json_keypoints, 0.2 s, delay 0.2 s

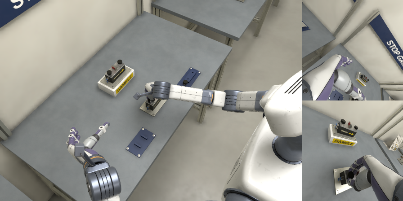R 603 -230 77, 0 1 -100, 76 -64 -1, 17, tips 14 30 124, 24 63 125, 6 61 124, -10 42 56, -22 41 51. L 554 181 443, 40 -88 -25, -79 -47 39, 96, tips 15 12 123, 21 -106 124, 4 -106 125, -13 -107 122, -28 -104 102. Camera 168 422 1175, 32 -48 -82, -84 -55 0
{"right": {"points": [602.9, -231.4, 197.2, 588.8, -218.0, 77.4, 616.9, -241.7, 77.1], "thumb": [14.2, 30.1, 124.1], "index": [24.0, 62.6, 125.4], "middle": [5.8, 61.0, 123.8], "ring": [-9.8, 41.6, 56.3], "little": [-21.7, 41.2, 51.3]}, "left": {"points": [505.3, 286.7, 472.6, 507.7, 153.6, 465.5, 599.5, 208.2, 420.2], "thumb": [15.0, 12.0, 123.1], "index": [21.1, -105.6, 124.2], "middle": [4.0, -106.2, 125.3], "ring": [-12.6, -106.9, 121.5], "little": [-28.2, -104.4, 102.2]}}

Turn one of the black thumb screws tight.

{"right": {"points": [603.4, -228.1, 197.4, 598.8, -218.1, 77.4, 607.2, -237.2, 77.4], "thumb": [20.4, 49.5, 118.0], "index": [22.0, 48.6, 121.4], "middle": [5.8, 54.0, 121.8], "ring": [-10.6, 43.4, 55.5], "little": [-21.6, 41.8, 50.6]}, "left": {"points": [505.7, 287.5, 472.1, 508.0, 154.4, 465.2, 599.8, 209.0, 419.8]}}
